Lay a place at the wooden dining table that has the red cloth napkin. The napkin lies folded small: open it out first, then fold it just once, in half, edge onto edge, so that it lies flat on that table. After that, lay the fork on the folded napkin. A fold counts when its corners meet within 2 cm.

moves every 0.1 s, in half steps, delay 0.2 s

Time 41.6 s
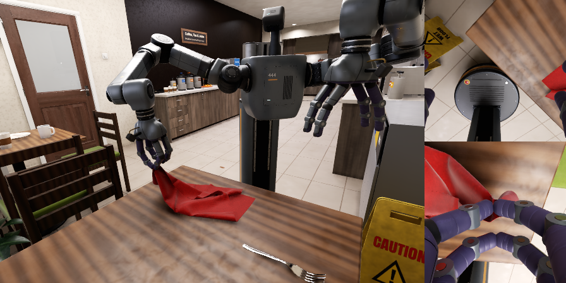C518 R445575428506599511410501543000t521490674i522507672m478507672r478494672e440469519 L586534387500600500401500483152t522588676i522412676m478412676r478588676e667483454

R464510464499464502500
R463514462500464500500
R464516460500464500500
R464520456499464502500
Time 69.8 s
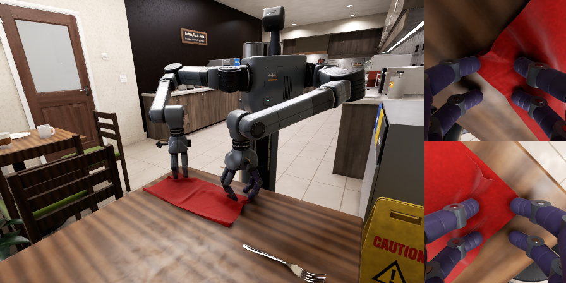C518 R460603463500600500489500599035t522473676i522527676m478526676r478474676e446499561 L522603418500600500402500480034t522528675i522476675m478478675r478528675e621514446

Lt500493499i500508498m500508498r500491498
Rr500496501 Lt500498501i500502502m500502502r500498501
L500500500t500500501i500499502m500500502r500500501
Lt500501501i500497503m500498502r500502502
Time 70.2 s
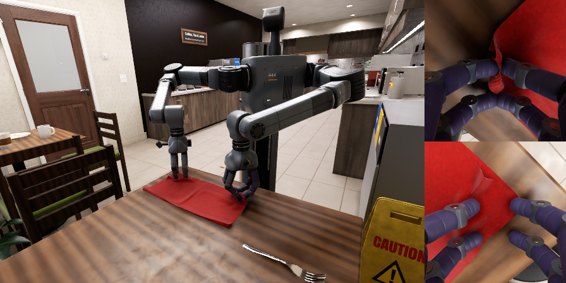C518 R460603463500600500489500599034t522473676i522527676m478526676r478474676e446499561 L522604418500600500402500480000t522513672i522494669m478494670r478509670e621514446

Lt500501502i500496503m500497502r500503502
Lt500502502i500495503m500496502r500503502
Rr500496501 Lm500497502r500503502
Li500498501
hold
Lm500499501
Lt500502501i500498501m500498501r500502501
L502502501t500507501i500492501m500493501r500507501
Rr500495501 L504502500t500513502i500484502m500485501r500514502
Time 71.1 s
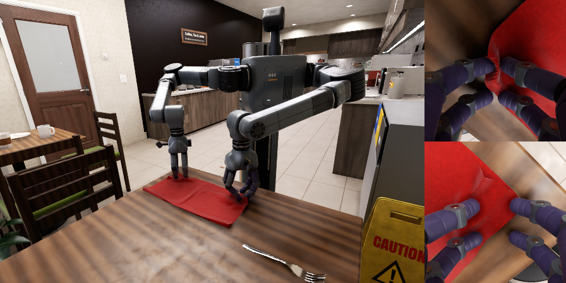C518 R460603463500600500489500599034t522473676i522526676m478526676r478474676e446499561 L522603418500600500402500480007t522515674i522489674m478488675r478513674e621514446

Lt500514502i500482502m500483501r500516502
L504504500t500512501i500485501r500514501
Lt500508500i500488501r500511501
L504504502t500506500i500493500r500509501
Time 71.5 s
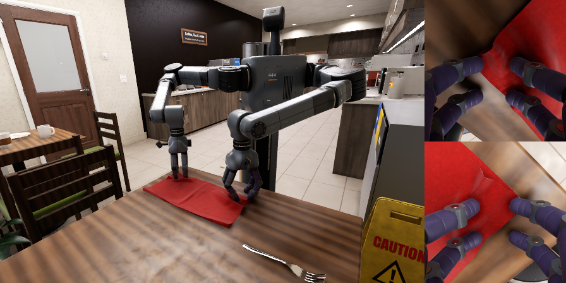C518 R460603463500600500489500599034t522473676i522526676m478526676r478473676e446499561 L523603418500600500402500480033t522527676i522475676m478473676r478525675e622513446

Ri500503502 L504504502r500507501
Rr500496502 Lt499503500i500500499m500501500
L502504501t500493498i500511497m500511497r500491498
Ri500503501 L504504502t500484496i500523494m500522493r500478494
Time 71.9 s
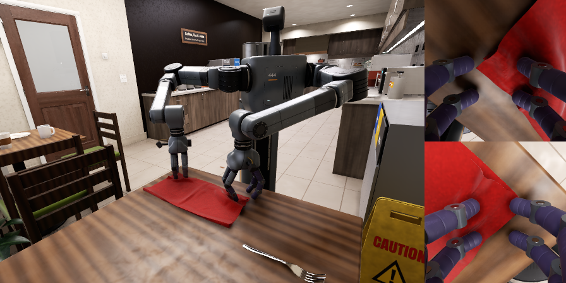C518 R460603463500600500489500599034t522473676i522526676m478526676r478473676e446499561 L524603418500600500402500479049t522534676i522466676m478470676r478532675e623513446

Rr500497501 L504504500t500476492i500533488m500532486r500466487
Lt500481494m500525490r500473490
Lt500492499i500509499m500508499r500491499
Rr500497501 Lt500501503i500497505m500500503r500499503
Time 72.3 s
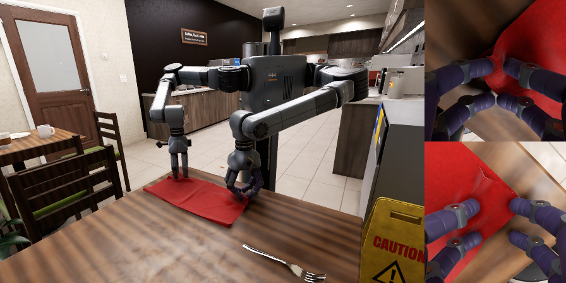C518 R460603463500600500489500599034t522473676i522526676m478526676r478473676e446499561 L525604418500600500402500480001t522514670i522493667m478494668r478509668e624513446

Lt500503503i500494505m500498503r500502503
L500500500i500494504m500498503
Rr500498501 Lt500502502i500495503m500497503r500503502
Ri500503500 Lt500502502i500496502m500497502r500504502
hold
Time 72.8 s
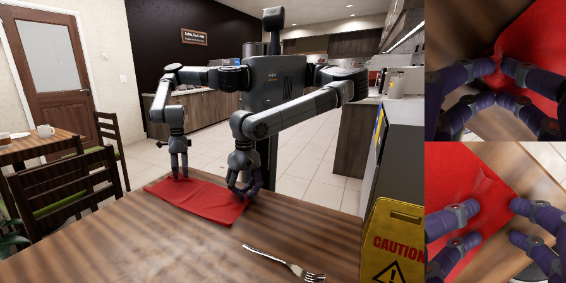C518 R460603463500600500489500599034t522473676i522526676m478526676r478473676e446499561 L525604418500600500402500480007t522515673i522489672m478491672r478510672e624513446

Rr500498500 Lr500502501
Li500497501m500498501r500502501
R500502500 L500500500t500502501
R500500500 Lm500498501r500502501
R500498500 L500498500i500498501
R500496500 L500496500
R500494500i500500501r500500501 L500494500
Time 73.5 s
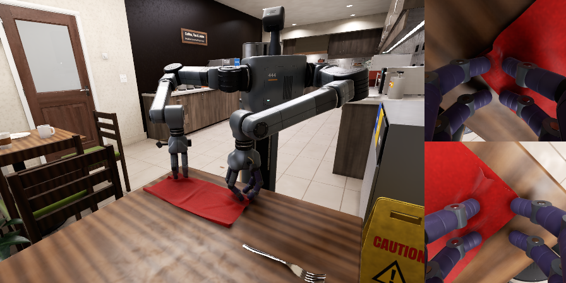C518 R460603463500600500489500599035t522474676i522528676m478526676r478473676e446498561 L525603418500600500402500480013t522516675i522485674m478487675r478515675e624513446

R500494500i500498500r500501500 L502492501t500502501i500497501m500494501r500503501
R500492500r500502500 L502492501t500510501i500489501m500486501r500512501
R500490500 L500490500t500513501i500486501m500484501r500515501
R500484500 L500486500t500510500
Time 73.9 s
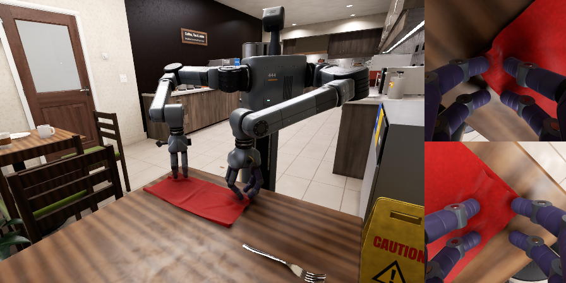C518 R460602463500600500489500599035t522473676i522528676m478526676r478472677e446498561 L525602418500600500402500480018t522519676i522482676m478484676r478517676e624513446

R500480500 L500480500m500494500
R502478501 L500478500
R502478501e506504510 L500478500
R500484500 L502484501
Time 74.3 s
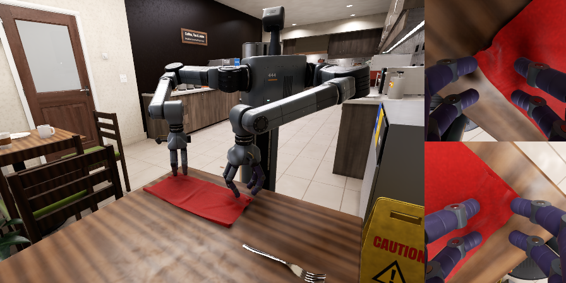C518 R460598463500600500489500599035t522473676i522527676m478526676r478473676e447497562 L524598418500600500402500480042t522530676i522470676m478470676r478530676e624511446

R500494500
hold
L500500500
hold
Rt500495501i500504501m500505501r500495501
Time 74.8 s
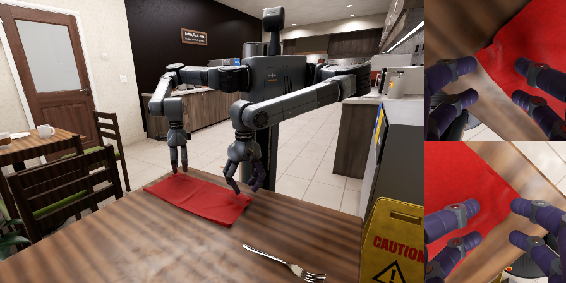C518 R460595463500600500489500599035t522473676i522527676m478526676r478473676e448498564 L525596418500600500402500480043t522531676i522469676m478469676r478531676e625510446

Rt500478505i500521504m500522504r500478504 L500500500
Rt500461505i500543504m500543504r500457504
Rt500450499i500548499m500551499r500452499
Rt500463495i500539495m500539495r500462495
Rr500479495
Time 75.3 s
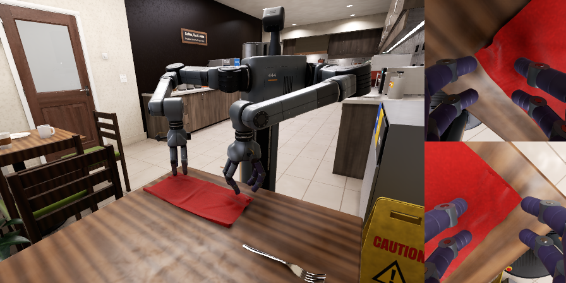C518 R460596463500600500489500599080t522450681i522549681m478549681r478451681e448498564 L525596418500600500402500480043t522531676i522469676m478469676r478531676e625510446

Rt500493497
Rt500497499
Rt500499500
R505498494500502500500t500516500i500492500m500492500r500508500 L504498500
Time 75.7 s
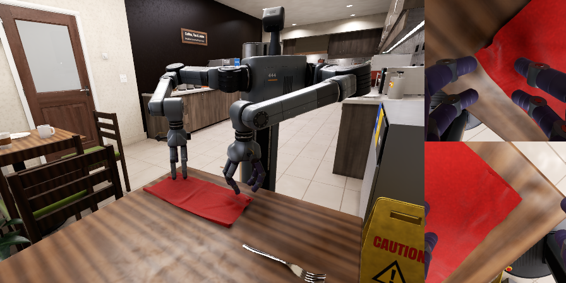C518 R460596463500600500489500599151t522413676i522587676m478587676r478413676e448498564 L525596418500600500402500480043t522531676i522469676m478469676r478531676e625510446

R514496480500504500500t500514500i500488500m500488500r500512500 L513496502
R527494458500508500500t500510500i500489500m500489500r500511500 L518494504
R541492435500512500500t500505499i500490499m500489499r500510499e456518425 L520494505
R552490421500514500500t500504500i500490500m500489500r500510500e452524403 L523494503
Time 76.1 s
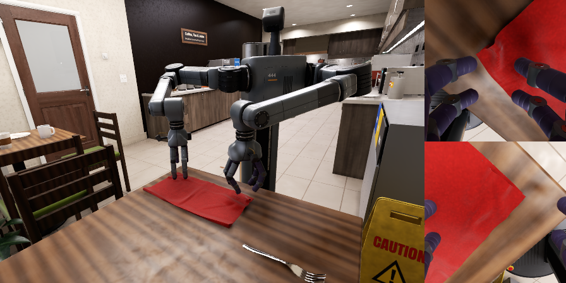C518 R461595461500600500491500600135t522425676i522579677m478579676r478421677e447498562 L526595418500600500402500480043t522531676i522469676m478469676r478531676e626509445

R557488412500516500500t500504500i500489500m500488500r500511500e454524390 L527492504
R559486411500516500500t500506500i500488500m500488500r500511500e462524383 L532490507
R560486409500516500500t500507500i500489500m500488500r500511500 L537488507
R560488409498516499500t500508500i500489500m500488500r500511500 L537490507
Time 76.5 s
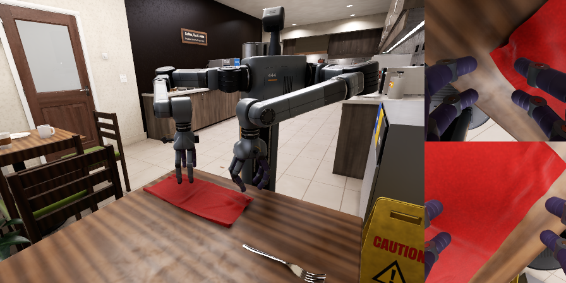C518 R472593445500600500501500600117t522431676i522566676m478565676r478434676e436503542 L531594419500600500402500480043t522531676i522469676m478469676r478531676e632508445

R559488411498516499500t500508500i500488500m500488500r500511500 L537490507
R559488411498516499500t500509500i500488498m500488494r500511498 L536490509
R559488411498516499500t500509500i500488491m500488488r500512492 L536488509
R560486409499516502500t500509500i500488484m500487482r500512486 L537488507
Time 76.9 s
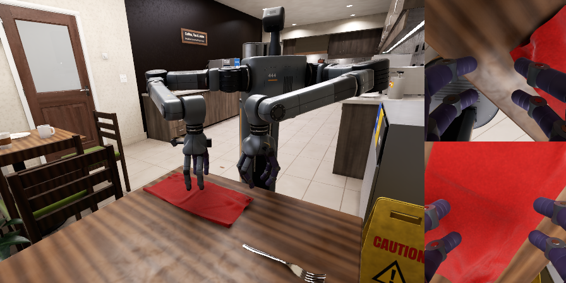C518 R484590425500600500514500599093t522440676i522552676m478550676r478448676e432506515 L539591421500600500402500480043t522531676i522469676m478469676r478531676e640506445

R558488408499516502500t500510497i500489483m500489486r500512483 L537488507
R558488408498516499500t500512489i500490489m500490492r500510488 L534490508
R559488411498516499500t500512484i500490495m500491498r500510494e536500404 L534490508e515496505
R559486411497516501500t500512484m500494499r500509498 L536488509e532490507
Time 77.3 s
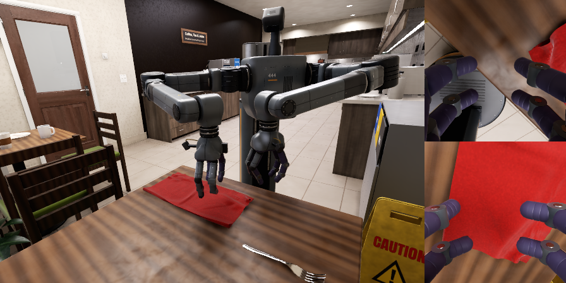C518 R497588404500600501526499596063t522453675i522535661m478532658r478465662e435508489 L546589423500600500402500480043t522531676i522469676m478469676r478531676e648504446

R557486410497516501500t500510491i500495500m500495500r500506500 L537488507
R559488411498516499500t500507496i500495500m500497500r500505500 L537490507
R559488411498518499500t500505499 L536490509
R557488410497518501500t500505500 L536488509
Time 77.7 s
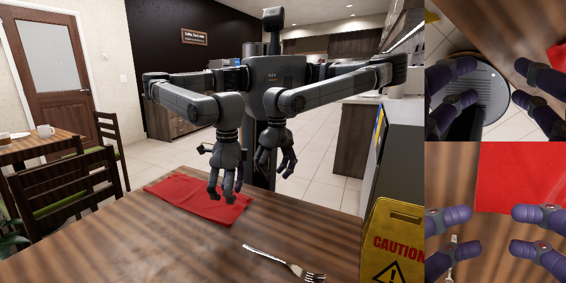C518 R510585384500600501538499592037t522469657i522525656m478524656r478476656e445508467 L554586424500600500402500480043t522531676i522469676m478469676r478531676e656502448

R557488410497516501500i500500499 L534488508
R554490417498516499500t500505499i500496498m500496498r500504498e569494436 L534490508
R546494429498518499500t500503500i500500501m500499500r500500499 L535490506
R536502440496516500500t500503498i500496499m500496498r500504498 L532488507
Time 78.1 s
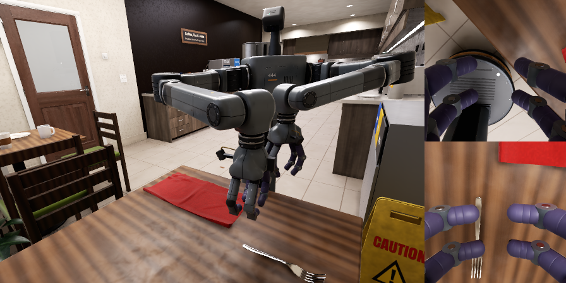C518 R523582364500600501550499587027t522476656i522522656m478522656r478479656e460509449 L562584426500600500402500480043t522531676i522469676m478469676r478531676e664500450

R529514450t500500501i500502501m500502501r500498501 L530488508
R520530463497502501500t500500501m500502501 L526492506
R511546481t500499501 L521494503
R504552493 L515496505
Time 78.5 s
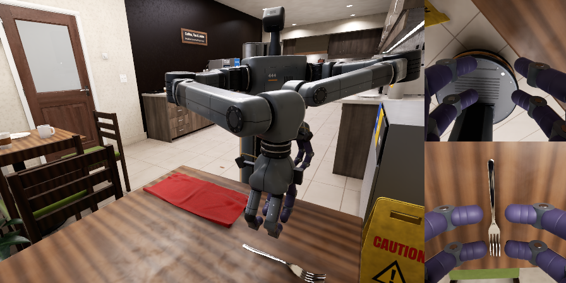C518 R532583351500600500559499581021t522479655i522519655m478519655r478481655e473509438 L569582427500600500402500480043t522531676i522469676m478469676r478531676e671499453

R499548497 L513496504
R497536501 L510496503
R499516502
hold
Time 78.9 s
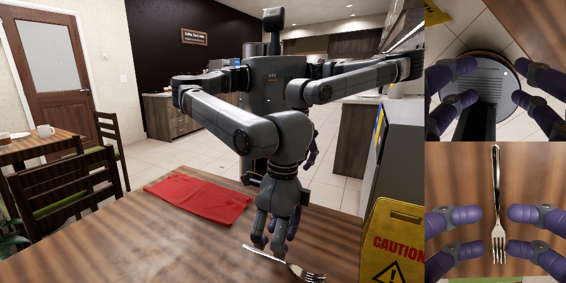C518 R534593348500600500559500581024t522478656i522522656m478521656r478479656e478513436 L573581428500600500402500480043t522531676i522469676m478469676r478531676e674499455

hold
R500516500
R502532501
R501536503500498500500
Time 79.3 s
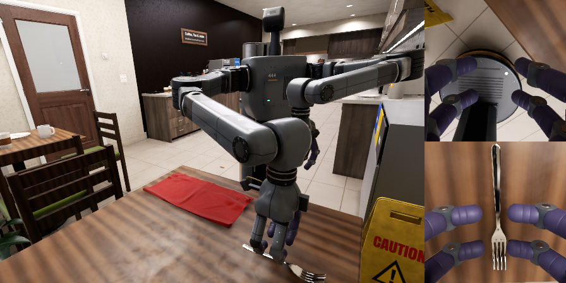C518 R534595348500600500559500581024t522478656i522522656m478521656r478479656e477513436 L574581428500600500402500480043t522531676i522469676m478469676r478531676e675499455

R502530501
R501526503
R499520502
R500518500
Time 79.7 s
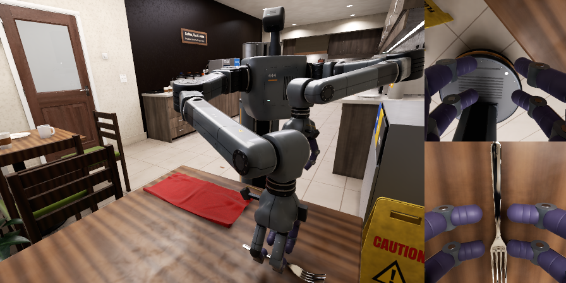C518 R534602348500600500558500581024t522478656i522522656m478521656r478479656e478516436 L574581428500600500402500480043t522531676i522469676m478469676r478531676e675499455

R501516498
R500510500
hold
hold
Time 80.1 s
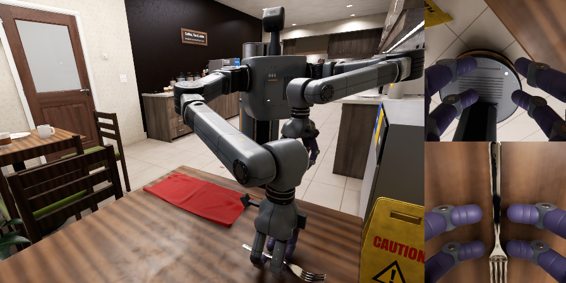C518 R534607348500600500558500581024t522478656i522522656m478521656r478479656e479518436 L574581428500600500402500480043t522531676i522469676m478469676r478531676e675499455

hold
Rt500505500i500496500m500496500r500504500
Rt500506500i500495500m500495500r500505500
Rt500505500i500495500m500495500r500505500
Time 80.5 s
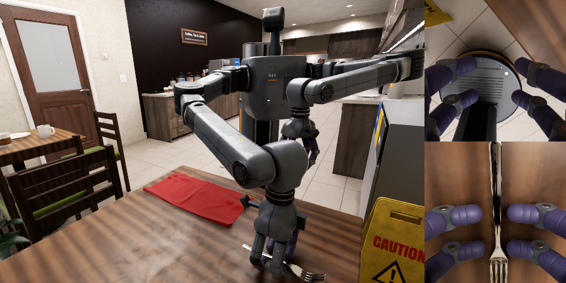C518 R534607348500600500558500581024t522478656i522522656m478521656r478479656e479518436 L574581428500600500402500480043t522531676i522469676m478469676r478531676e675499455

Rt500503500i500495500m500495500r500505500
Rt500503500i500495500m500495500r500505500
Rt500503500i500495500m500495500r500505500
Rt500504500i500495500m500495500r500505500
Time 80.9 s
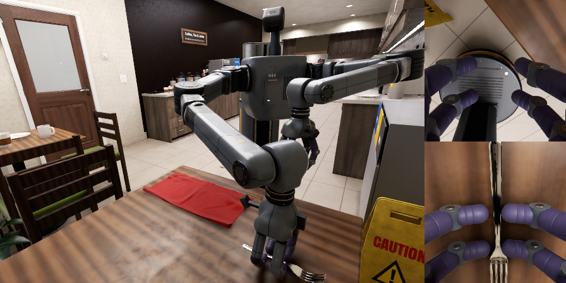C518 R534607348500600500558500581011t522485656i522515656m478515656r478485656e479518436 L574581428500600500402500480043t522531676i522469676m478469676r478531676e675499455

Rt500504500i500495500m500495500r500505500
Rt500504500i500495500m500495500r500505500
R500502500t500501499i500498499m500498499r500502499
Rt500503496i500493495m500494495r500506495
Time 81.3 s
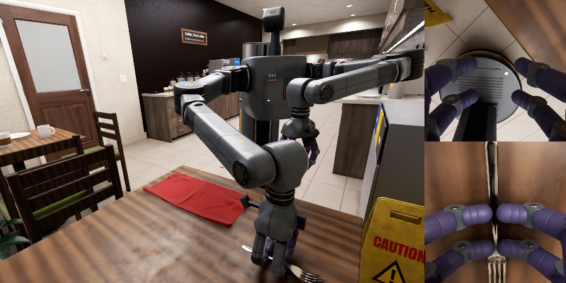C518 R534607348500600499558500581003t522489657i522511657m478511657r478490657e479518436 L574581428500600500402500480043t522531676i522469676m478469676r478531676e675499455

R500502500t500506495i500489493m500490493r500510493
Rt500507494i500489492m500489493r500511493
Rt500507495m500490495
hold
R500502500r500510495
